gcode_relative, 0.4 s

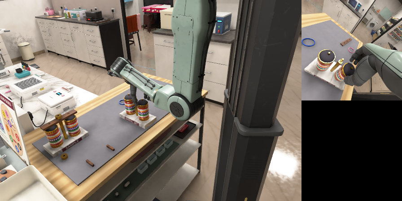R 305 -329 153, 0 -1 -100, -58 -82 1, 60, tips 19 16 149, 28 95 151, 5 95 151, -16 89 146. Base. Camera 121 630 723, 12 -85 -51, -99 -10 -7

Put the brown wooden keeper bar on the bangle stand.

G91 G1 X-14.0 Y-35.6 Z49.5 A0.0 B0.0 C0.0 S77.4
M100 (thumb) -0.1 -4.3 0.0
M100 (index) 0.0 5.4 -0.9
M100 (middle) 0.0 6.9 -1.0
M100 (ring) 0.0 12.1 0.1
